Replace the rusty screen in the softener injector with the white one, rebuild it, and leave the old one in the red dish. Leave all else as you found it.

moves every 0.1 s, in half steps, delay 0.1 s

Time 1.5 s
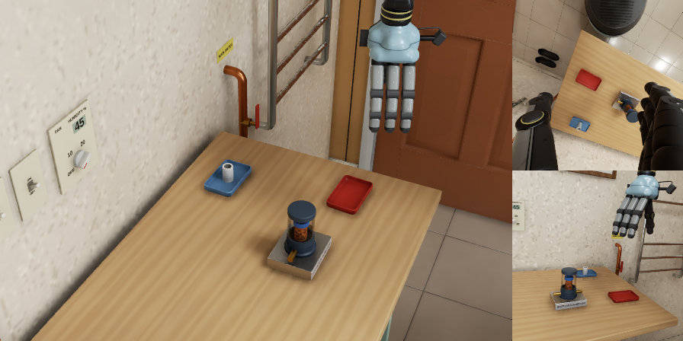C538 R568697562501600500494500400153t500408676i530590678m500590678r470590678e666574534

hold
R496504495500512500500t500503500i500497500m500497500r500497500
R489508491500532500500t500507500i500493500m500493500r500493500
R482512485500554500500t500510500i500490500m500490500r500490500
R477516482500570500500t500510499i500490499m500490499r500490499
R474518479500578500500t500509499i500490499m500490499r500490499
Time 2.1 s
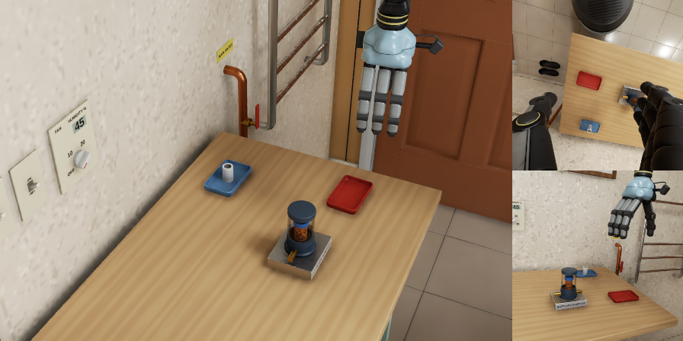C538 R565700560501600500461500408138t500418676i530579678m500579678r470579678e663575534

R472518477501580502500t500507500i500490500m500490500r500490500
R472518479501580502500t500507500i500490500m500490500r500490500
R474518479498580501500t500507500i500489500m500489500r500489500
R474518477498582501500t500507500i500489500m500489500r500489500
R474520477500582500500t500508499i500489500m500489500r500489500
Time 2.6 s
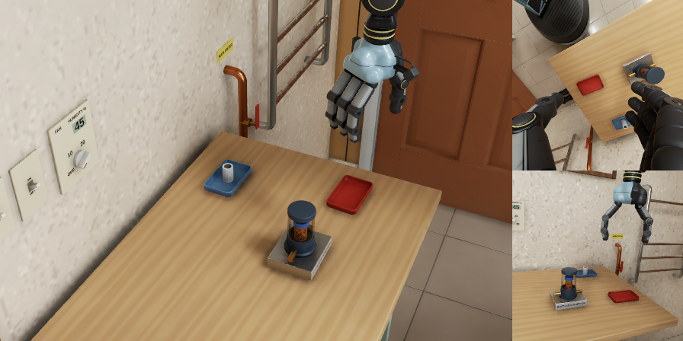C538 R558704554501600500410500456111t500429676i530563678m500563678r470563678e656577533

R474518477500582500500t500508499i500495500m500495500r500495500
R472518477501582502500t500509499i500495500m500495500r500495500
R472518477501584502500t500509500i500496500m500496500r500496500
R473520475500584500500t500499500i500499500m500499500r500499500
R473520475498586501500t500505501i500495500m500495500r500495500
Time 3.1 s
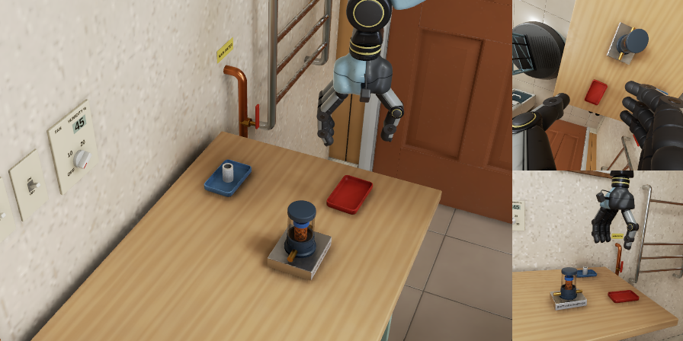C538 R551709548501600500404500529093t500439676i530555678m500555678r470555678e648580529

R472520477498586501500t500501500i500499500m500499500r500499500
R472518477500586500500t500505500i500499500m500499500r500499500
R471520476500586500500t500504500i500499500m500499500r500499500
R471520476501588502500t500501500i500501500m500501500r500501500
R471520476501588502500i500501500m500501500r500501500
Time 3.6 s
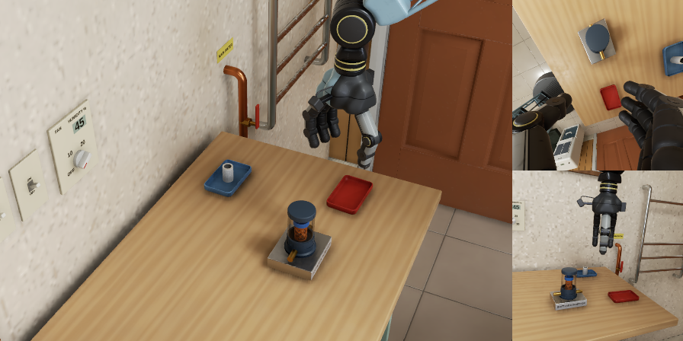C538 R543714542501600500451500587088t500442676i530553678m500553678r470553678e639583523

R471520476500588500500t500502500
R471522474500590500500
R469522476500590500500
R471520476501590502500
R471520476500592500500
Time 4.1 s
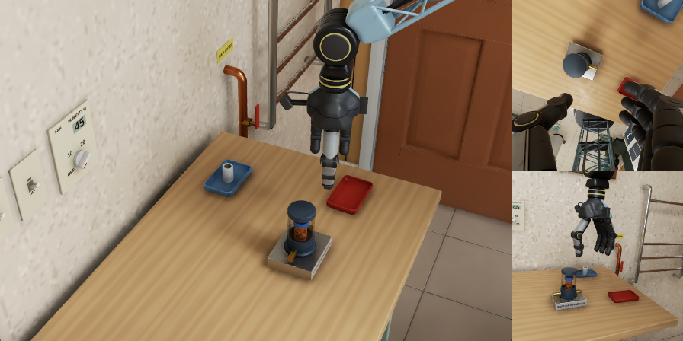C538 R537719537501600500521500598087t500443676i530554678m500554678r470554678e633587516

R471522474500594500500
R471522474500594500500
R469522474501594502500
R469522474501594502500
R469522474500592500500
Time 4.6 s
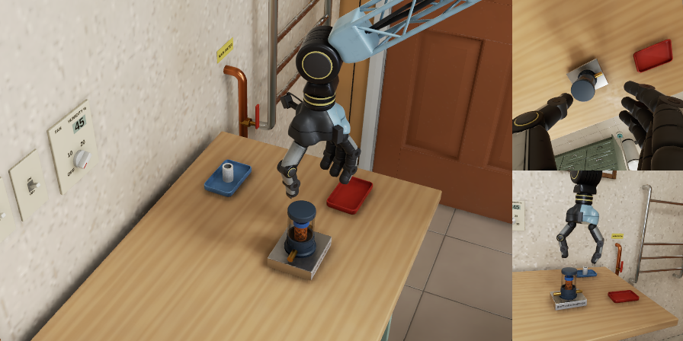C538 R528725530500600500590500543087t500444676i530554678m500554678r470554678e623594503

R471520476500588500500
R477518480500574500500
R483512486500554500500
R491506492500528500500
hold
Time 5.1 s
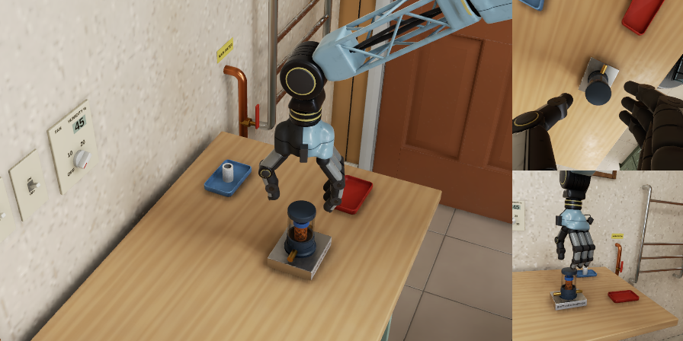C538 R523729525501600500599499489087t500444676i530554678m500554678r470554678e618600495

hold
hold
hold
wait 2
R500512500t500502500i500497500m500497500r500497500
R498524501498498501500t500506500i500494500m500494500r500494500
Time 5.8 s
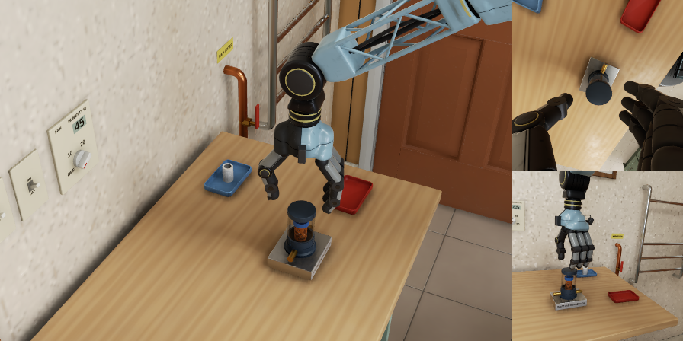C538 R523729525500600500599500488087t500444676i530554678m500554678r470554678e618600494

R498534501t500509500i500491500m500491500r500491500
R500536500t500511500i500489500m500489500r500489500
R502532499501500502500t500512500i500489500m500489500r500489500
R500524500t500512500i500488500m500488500r500488500
R501512502t500512500i500488500m500493500r500488500
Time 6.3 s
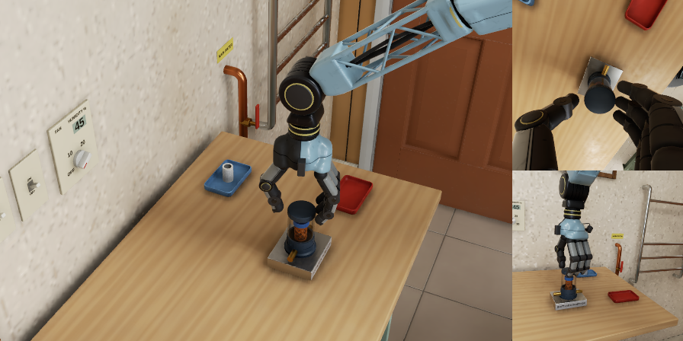C538 R523738525500600500599500489059t500458676i530538678m500540678r470538678e614603494

Rt500512500i500488500m500501500r500488500
R498502501t500508500i500499500m500499500r500499500
Rt500504498i500501499m500495499r500501499
Rt500510496i500498498m500488498r500498498
Rt500518494i500492498m500484498r500492498
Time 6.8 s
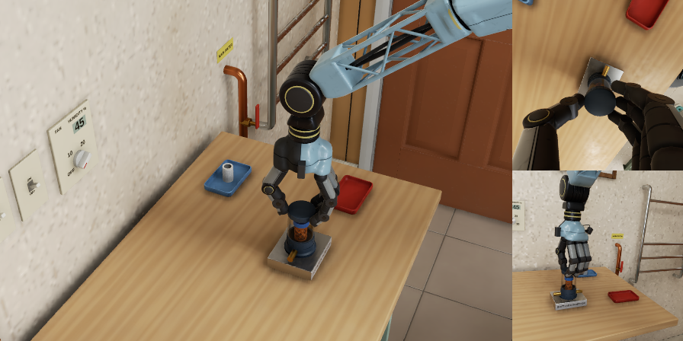C538 R523738525500600500599500489052t500466676i530531677m500541678r470531677e614604494

Rt500518494
R500500500t500520494i500493499m500482497r500492499
Ri500495499m500481497
Rt500520494r500492498
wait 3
R500500500500488500500
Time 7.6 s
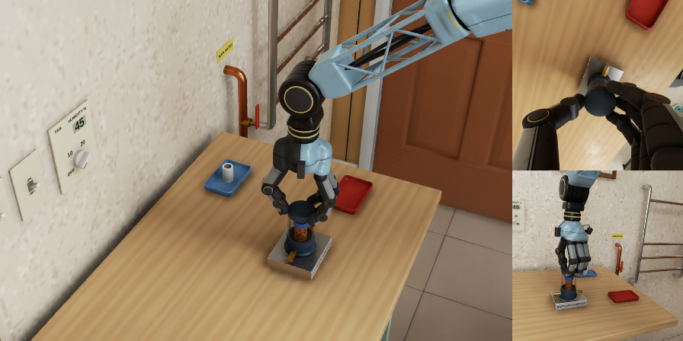C538 R523738525500600500599500489050t500467675i530523676m500540678r470527677e614604494

R499502498501472502500
R499502498501462502500
R499502498501452502500
R499502498501432502500
R501502497501410502500
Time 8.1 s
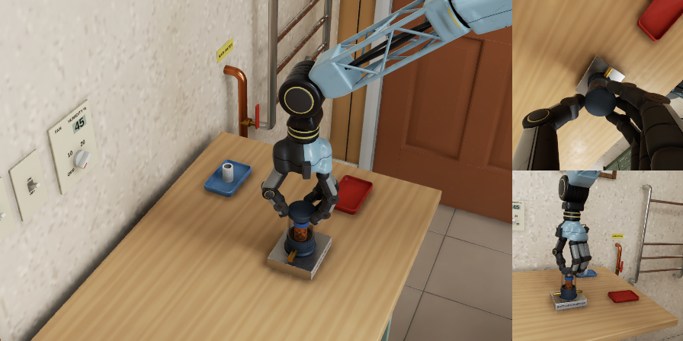C538 R522738525500600500598500518050t500467675i530523676m500541678r470527677e614603498

R501502497501398502500
R502500499501396502500
R504500499499396503500
R504498501499398503500
R504498501501398502500
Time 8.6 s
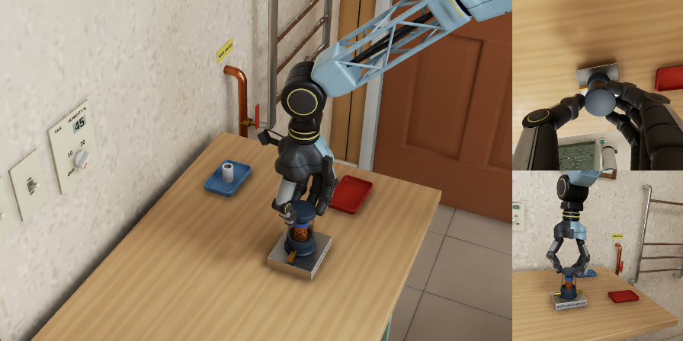C538 R523738524500600500549500587050t500467675i530523676m500540678r470527677e615600508

R503498503501398502500
R503498503500398500500
R504498505500398500500
R504498505500398500500
R502498508499398503500
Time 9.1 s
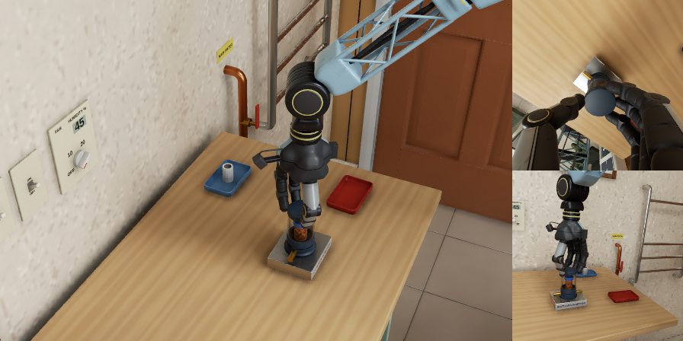C538 R524738523500600500462500592050t500467675i530522676m500540678r470527677e616599518

R502498508498398501500
R501498508500398500500
R499498509500398500500
R499498511501400502500
R499498511501400502500e504504553
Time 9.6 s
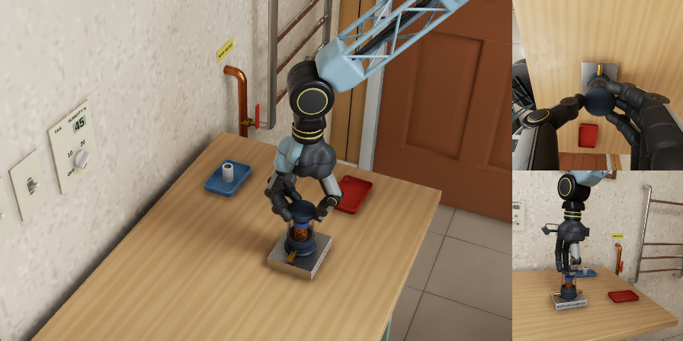C538 R525738524500600500407500536050t500467676i530522676m500540678r470526677e617599527

R497498509501398502500
R495498510500398500500
R495498510500398500500
R495498510503400501500
R492498509501400502500
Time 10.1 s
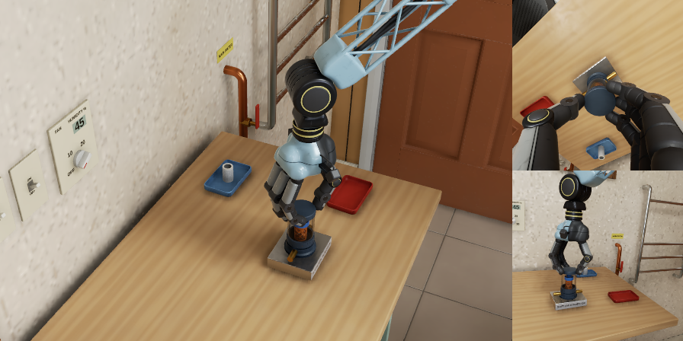C538 R525738525500600499419500442050t500467675i530522676m500540679r470526677e617601541

R492498509501398502500
R492498507501398502500
R492498507503398501500i500498500m500480496
R491498505503400501500
R491498505501400502500e497524551
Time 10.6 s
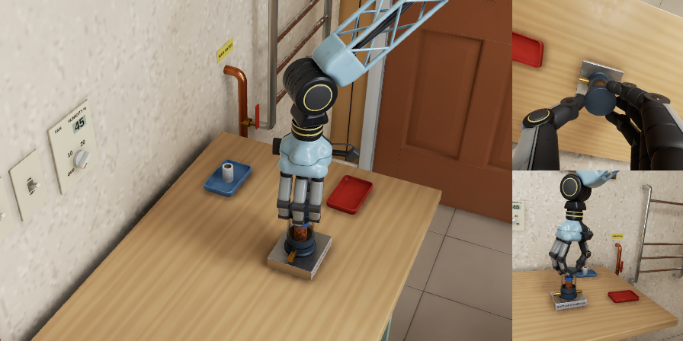C538 R524738525500600500486500401050t500467675i530523676m500541679r470527677e617604550

R492498502501398502500e498526553
R492498502503398501500
R492498501503398501500
R494498500503398501500
R496498501501398502500
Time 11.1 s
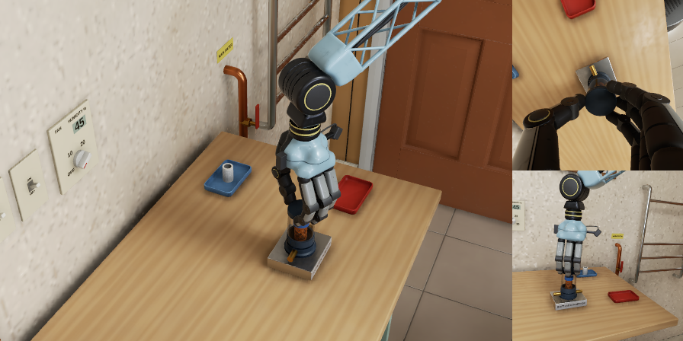C538 R523738525500600499575499434050t500468675i530523676m500541679r470527677e616611564

R496498501501404502500
R498498501501416502500
R498498501501436502500
R499498503501464502500t500518494m500479495
hold
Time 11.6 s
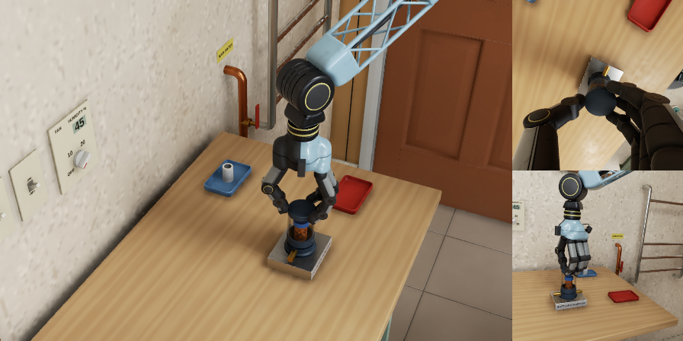C538 R522738524501600499600499500050t500468675i530523676m500541679r470527677e615617571

hold
Rt500516495m500482496
R499498504501502502500t500507498i500499500m500491499r500497499
Rt500499500i500501500m500500501r500501500
R499498504501502502500m500501500
Ri500501500r500501500
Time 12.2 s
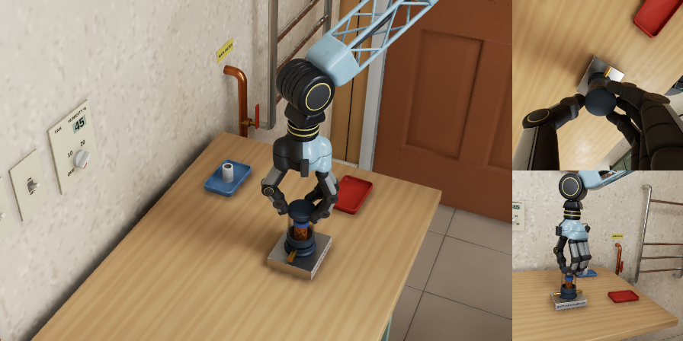C538 R522737525500600499600500502054t500466676i530524676m500543679r470529677e615616571

Rt500499500i500502500m500500499r500501500
Rt500498500i500503500m500501500r500502500
Rt500493500i500508501m500505500r500507500
Rt500491500i500515501m500509499r500513500
R501500502500506500500t500489500i500517501m500509499r500518500
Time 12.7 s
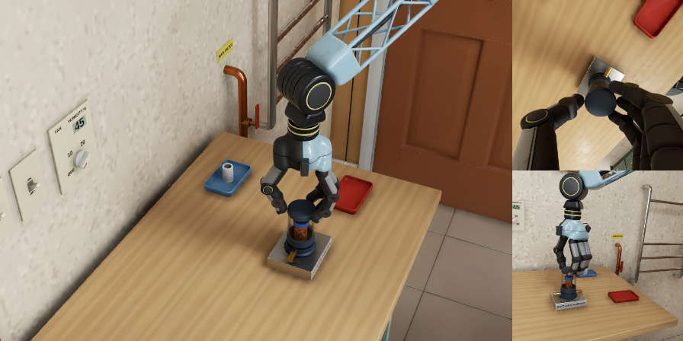C538 R522737525500600499600500502064t500461676i530532677m500548679r470536677e615616571

R500500500500526500500m500505500r500511501e500494494
R502500499500552500500m500501500r500504500
R502500499500576500500i500503500m500498500r500499500
R503500501500590500500m500497500
R501498502500596500500m500497500
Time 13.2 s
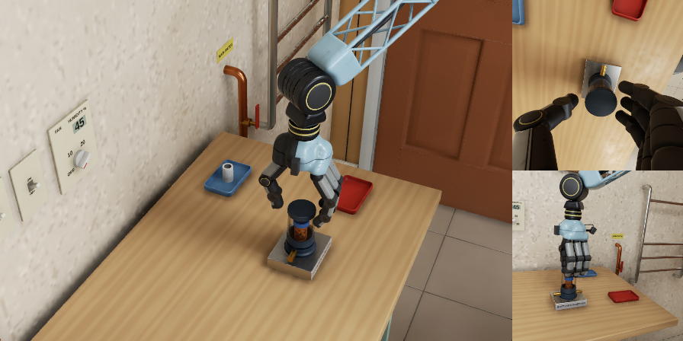C538 R523738525499600500592500462075t500453676i530544678m500551678r470546678e616613568

R501500502497600499500m500497500
R501498502497602499500m500497500
R503500501500602500500m500497500e502478461
R504498499500600500500m500497500
R504500499499600498500m500497500
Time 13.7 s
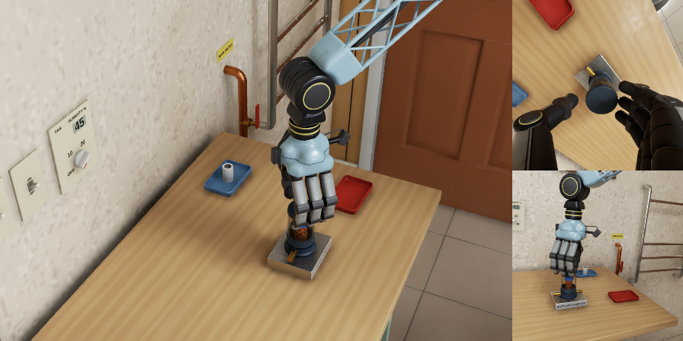C538 R523738526500600500520500402071t500453676i530544678m500547678r470546678e617606555

R503498501499600498500
R502500499500602500500
R504500499500602500500
R503500497498600501500
R503500497498600501500
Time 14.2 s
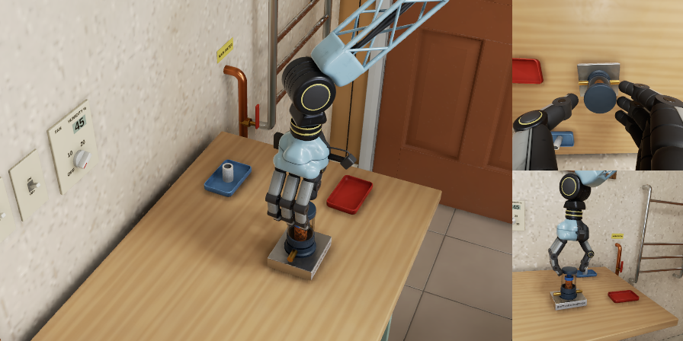C538 R524737526500600500442500418069t500453676i530544678m500545678r470546678e617602545

R502498499500602500500
R501498497499602498500
R501502496499600498500
R501500497500600500500
R501498497500600500500
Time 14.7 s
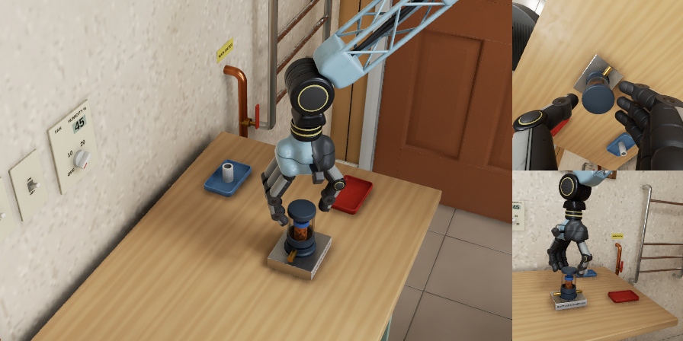C538 R524738525500600500400500503069t500453676i530544678m500545678r470546678e617599531

R499498496498602501500
R499502496498602501500
R499502498499600498500e497500465
R499500498499600498500
R497500499500600500500
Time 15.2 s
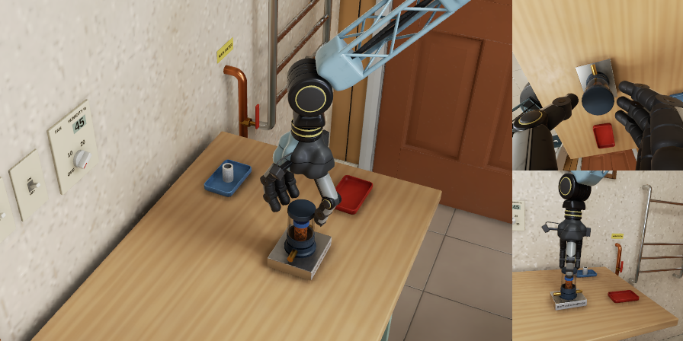C538 R524737524500600499440500580069t500453676i530544678m500545678r470546678e616598521

R497500499500602500500
R497500499500602500500
R498500501499600498500
R497500499499600498500
R497500499500600500500
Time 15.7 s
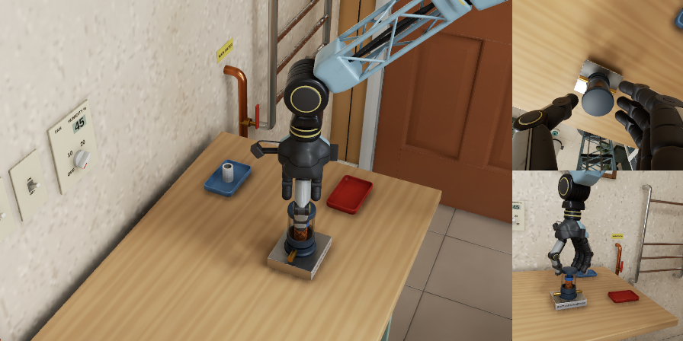C538 R523737524500600499517501599069t500453676i530544678m500545678r470546678e616599513

R498500501500602500500
R499500503500602500500
R499500503500600500500
R498502501499600498500
R501502502499600498500
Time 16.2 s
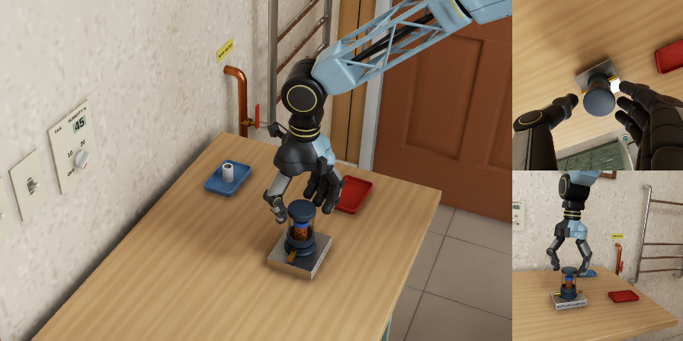C538 R523737525500600499592500540069t500453676i530544678m500545678r470546678e615602499

R501500502500588500500
R501500502500572500500
R501500502500544500500
hold
hold
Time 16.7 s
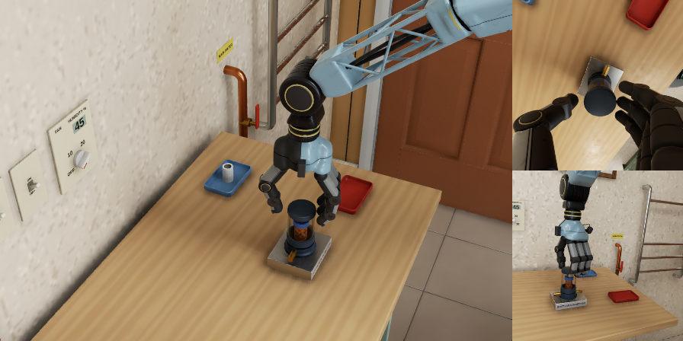C538 R523737525500600500599500488069t500453676i530544678m500545678r470546678e614604493

hold
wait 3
Rt500503500i500497500m500497500r500497500
Rt500507500i500494500m500493500r500494500
Rt500510500i500491500m500490500r500491500
Rt500511500i500489500m500489500r500489500
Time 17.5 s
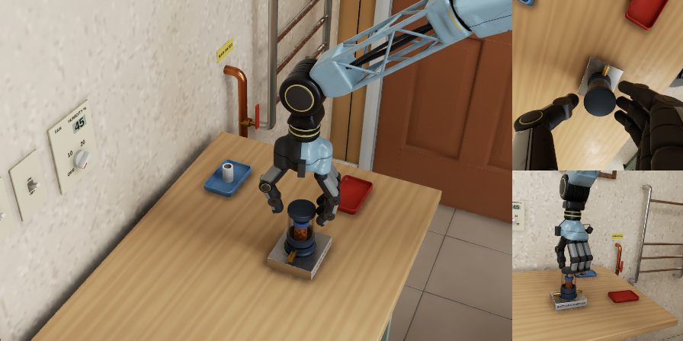C538 R523737525500600500599500489062t500457676i530541678m500542678r470542678e614604493

Rt500501500i500501500m500499499r500501500
Rt500501499i500502500m500498499r500502500
Rt500505498i500501499m500495498r500501499
Rt500510497i500496499m500492498r500496499
hold
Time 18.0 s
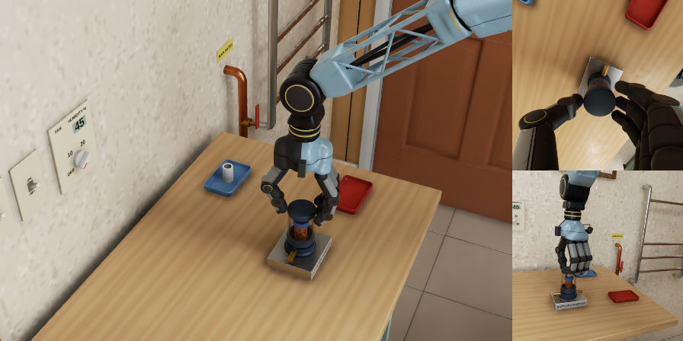C538 R523737525500600500599500489053t500464675i530537677m500541678r470538677e614604493

Rt500510498i500494500m500489499r500493500
R500498500500488500500i500495500m500488499e502496512
R499498498500464500500t500510499i500495500m500487499
R499498498500438500500t500510498m500486498r500497500
R499500496500416500500t500511498i500497500m500485498r500497500
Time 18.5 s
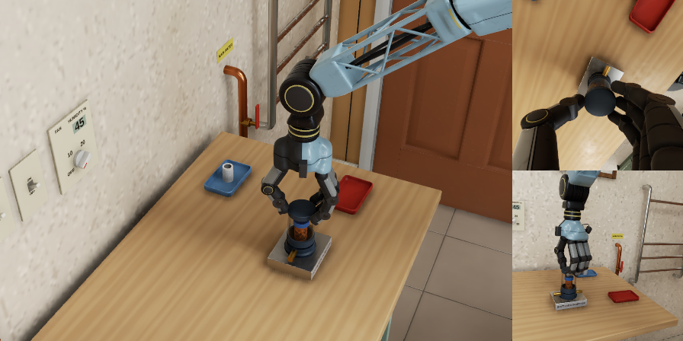C538 R523737525500600500600500505051t500467675i530529677m500541679r470530677e614603496

R499500496500404500500i500497500m500484498
R501500497500400500500t500511497m500483497r500497499
R501500497501398502500
R501500497501398502500
R502500499500398500500
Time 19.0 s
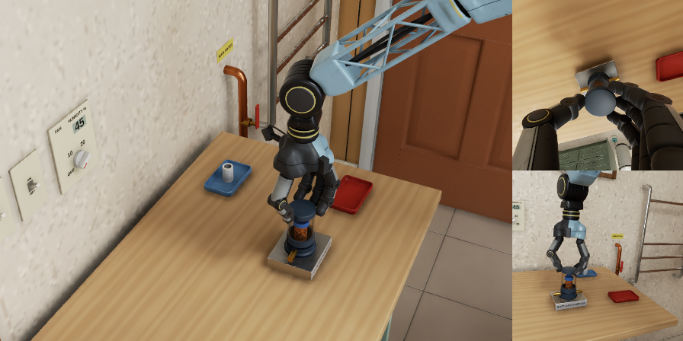C538 R523737524500600500562500579051t500467675i530526677m500541679r470529677e615600506

R502500499500398500500
R502500499500398500500t500510498r500499500
R503498501498398501500
R503500501498398501500e506494551
R503500501500400500500i500501500m500484497
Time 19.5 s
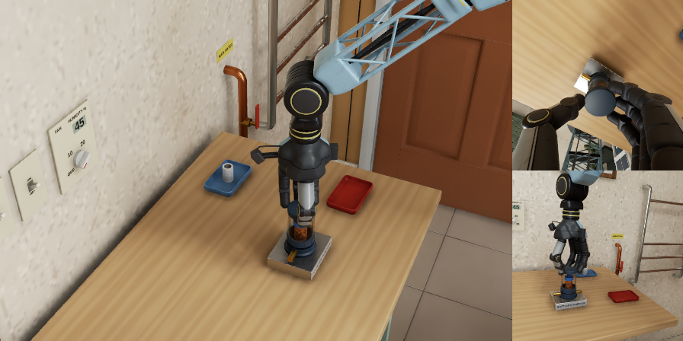C538 R524737523501600500476500597051t500467675i530526677m500540679r470529677e616599516

R503500501501400502500m500485497
R503500501500398500500
R501500504500398500500r500500501
R501500504500398500500
R501500504500398500500
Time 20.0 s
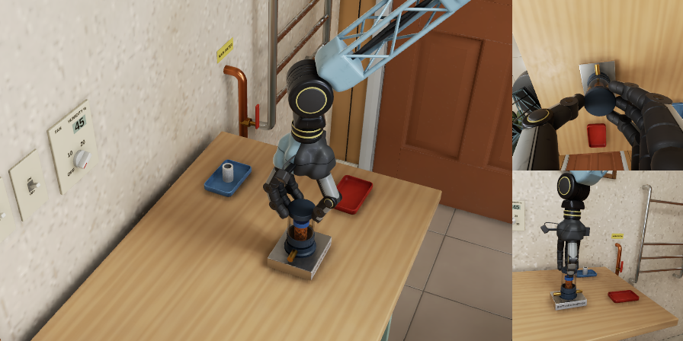C538 R524737524501600500409500542051t500466676i530527677m500540679r470529677e617598527

R499500504500398500500t500510497m500486497r500500499
R499500504500398500500e502506552
R499500504501400502500i500501500
R497500505498400501500
R497500503500398500500
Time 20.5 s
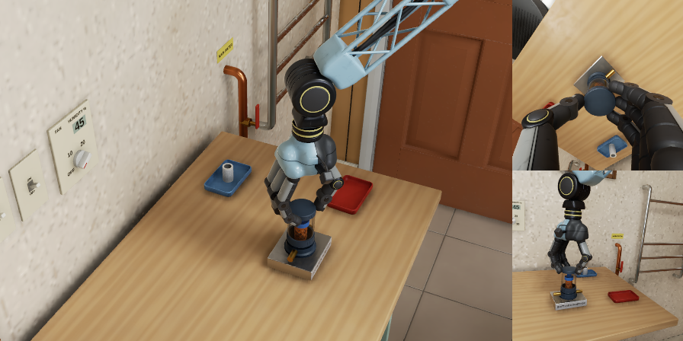C538 R525737524500600500411500455051t500466675i530527677m500540679r470529677e617600539

R497500503500398500500t500512497i500499500m500485497r500498500
R497500503500398500500t500513497i500498500
R495500504500398500500
R495500504500398500500
R494500502498400501500
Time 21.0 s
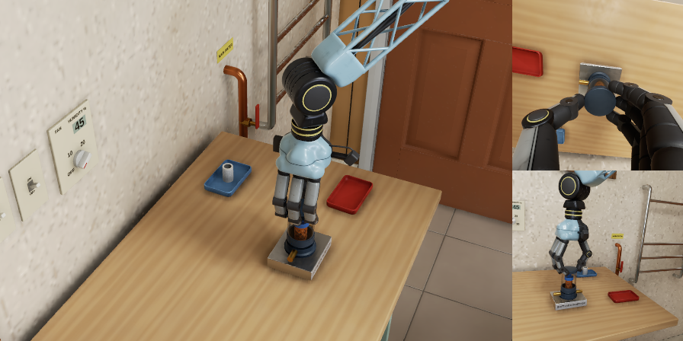C538 R524737525501600501481501402050t500467675i530526677m500540679r470528677e617603550

R494500502498400501500t500511497i500501500
R496500499500398500500t500510498r500500499e497526551
R496500499500398500500t500509498m500485497r500500499
R495500497500398500500r500500501
R497500497500400500500r500500501
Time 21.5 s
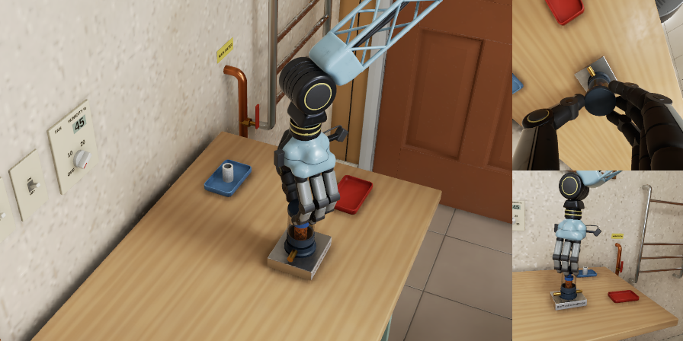C538 R523737525501600500565500424051t500467675i530527677m500541679r470529676e616610562

R497500497500402500500r500499500
R497500497500408500500
R499500498500418500500
R499498498500438500500
R499494498500468500500
